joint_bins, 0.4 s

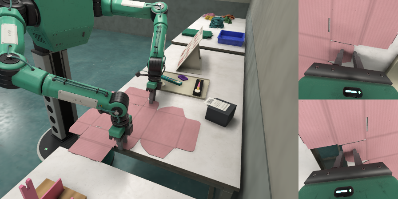R joints 71 32 -90 65 85 -72 19, 705 -241 814, -2 9 -100, -24 97 10, 30. L joints 90 25 -123 88 93 -52 77, 609 123 814, 2 -8 -100, -26 96 -8, 30. Torso joints 678. Base. Camera 1130 -715 1422, -46 72 -52, 82 57 5

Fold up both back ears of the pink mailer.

128 125 128 128 127 128 131 69 128 132 128 130 128 128 126 69 128 128 128 128
